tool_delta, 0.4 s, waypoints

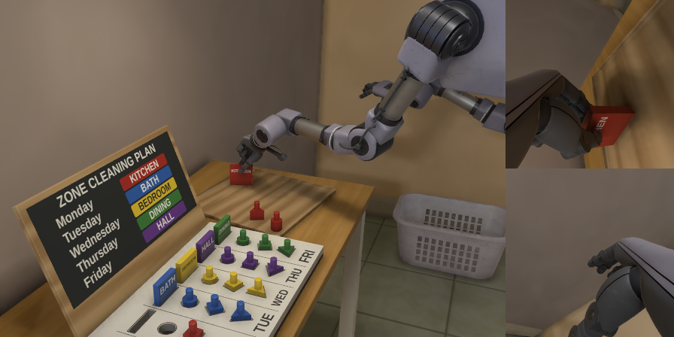R 431 534 1877, -8 74 67, -60 -57 56, 96, tips 15 -12 123, 26 105 124, 5 106 125, -16 106 122, -40 102 103. L -31 679 1649, -57 82 9, -14 1 -99, 8, tips 15 -34 124, 21 -57 125, 5 -56 125, -11 -40 63, -27 -37 56. Base. Camera 745, 0 38 92, 100 0 0

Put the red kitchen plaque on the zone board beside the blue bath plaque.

R500500500t500500500 L469538449494500493492t502482494i499510496m500508496r500499496l500499497
